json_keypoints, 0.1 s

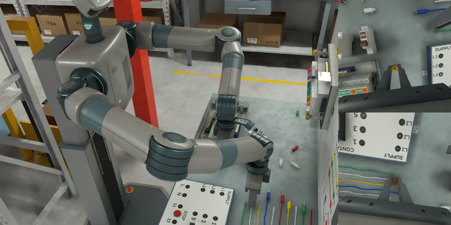R 647 -243 17, -1 0 -100, 9 100 0, 22. L 537 -73 39, 0 0 -100, -9 -100 0, 22. Base. Camera 624 -988 977, -25 76 -61, 97 24 -9
{"right": {"points": [647.9, -243.8, 137.4, 645.0, -264.3, 17.4, 648.7, -222.4, 17.5]}, "left": {"points": [537.0, -73.5, 158.5, 534.9, -94.1, 38.5, 538.6, -52.2, 38.6]}, "base": [0.0, 0.0, 0.000]}

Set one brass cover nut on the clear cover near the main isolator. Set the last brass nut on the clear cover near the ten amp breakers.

{"right": {"points": [645.7, -240.5, 177.1, 643.5, -255.6, 57.0, 645.7, -224.3, 57.2]}, "left": {"points": [540.0, -49.7, 211.5, 540.2, -64.6, 91.5, 538.9, -33.9, 91.6]}, "base": [0.0, 0.1, 0.000]}
